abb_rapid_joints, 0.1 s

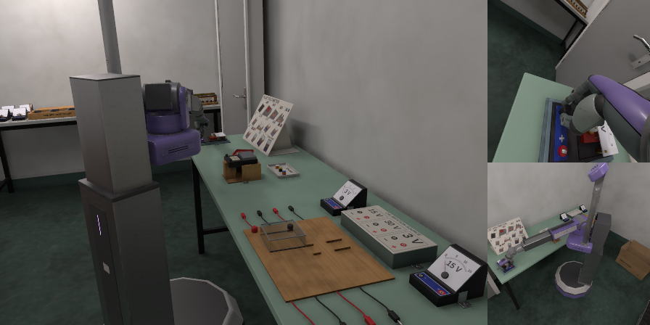R joints -43 78 258 -6 -42 11, 661 568 45, -1 0 -100, 82 57 -1, 13, tips 14 34 121, 24 61 123, 6 62 122, -8 29 71, -16 30 61. Torso joints 696. Base. Camera -777 -1274 606, 67 68 -31, 71 -71 -4
MoveAbsJ [-42.7,78.4,257.7,-6.4,-42.5,11.2], vmax, fine, tool0;
g_MoveTo 12.6;
Set_thumb [13.9,33.8,121.3];
Set_index [24.1,61.2,122.6];
Set_middle [5.7,61.6,122.3];
Set_ring [-8.1,29.1,71.4];
Set_little [-16.0,30.3,61.4];
Set_torso [696.2];
Set_base [0.0,0.0,0.0];

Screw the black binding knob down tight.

MoveAbsJ [-46.7,78.6,269.6,-27.5,-51.2,49.0], vmax, fine, tool0;
g_MoveTo 0.3;
Set_thumb [16.2,45.5,117.3];
Set_index [22.8,55.8,120.8];
Set_middle [5.5,54.4,119.4];
Set_ring [-8.1,28.1,67.4];
Set_little [-16.1,30.1,59.0];
